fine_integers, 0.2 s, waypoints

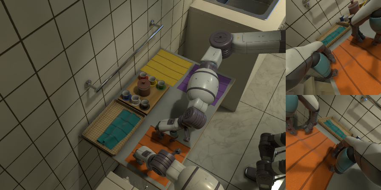R 676 278 21, 1 0 -100, 100 -5 1, 33, tips 22 31 154, 30 85 154, 5 85 155. L 720 458 38, 1 -1 -100, -91 41 -1, 29, tips 21 -33 153, 30 -82 155, 6 -83 154. Base. Camera 507 987 1278, 24 -58 -78, -94 -35 -2
67600,27788,2129,22702,21647,94,3322,2181,3092,15364,2990,8453,15445,532,8455,15458,71992,45752,3844,-17022,26388,-139,2880,2145,-3292,15326,2975,-8154,15454,583,-8270,15422,0,0,0

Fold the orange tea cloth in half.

67594,27791,2116,22701,21647,94,3342,2172,3110,15364,2988,8513,15446,528,8460,15460,71896,45730,3244,-17017,26385,-142,2848,2145,-3392,15326,2978,-8133,15456,580,-8220,15425,-4,-5,1
